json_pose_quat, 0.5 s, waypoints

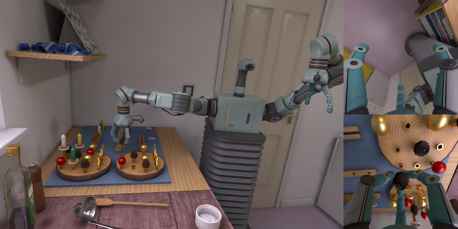R 291 -636 132, 0 0 -100, 92 -39 0, 32, tips 0 -23 146, 21 12 146, -20 12 146. L 421 165 418, 0 0 -100, 0 -100 0, 142, tips 0 82 147, 71 -41 147, -71 -41 147. Base. Camera 1285 -412 568, -96 1 -27, -1 100 8
{"right": {"position": [0.291, -0.636, 0.132], "rotation": [0.002, -0.834, -0.551, 0.000], "gripper": 0.032, "thumb": [0.000, -0.023, 0.146], "index": [0.021, 0.012, 0.146], "middle": [-0.020, 0.012, 0.146]}, "left": {"position": [0.421, 0.165, 0.418], "rotation": [0.000, -1.000, 0.000, 0.001], "gripper": 0.142, "thumb": [0.000, 0.082, 0.147], "index": [0.071, -0.041, 0.147], "middle": [-0.071, -0.041, 0.147]}, "base": [0.000, 0.000, 0.000]}

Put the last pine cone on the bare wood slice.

{"right": {"position": [0.290, -0.637, 0.121], "rotation": [-0.002, -0.833, -0.553, 0.002], "gripper": 0.016, "thumb": [0.000, -0.010, 0.141], "index": [0.004, 0.002, 0.138], "middle": [-0.005, 0.003, 0.139]}, "base": [0.000, 0.000, 0.001]}
